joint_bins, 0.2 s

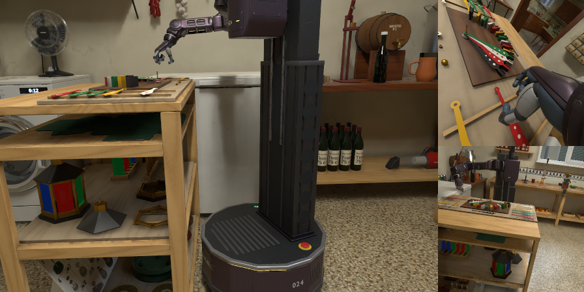R joints 105 123 -108 101 110 -60 -39, 253 -497 919, -3 14 -99, 97 22 0, 25, tips 14 13 90, 13 65 91, 5 36 62, -8 34 55, -18 32 50. Torso joints 653. Base. Camera 625 1040 944, -37 -89 -27, -92 39 -2

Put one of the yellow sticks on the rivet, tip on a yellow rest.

128 128 128 128 128 128 128 80 128 128 128 128 128 128 128 128 128 128 128 128 128 128 128 128 122 115 108
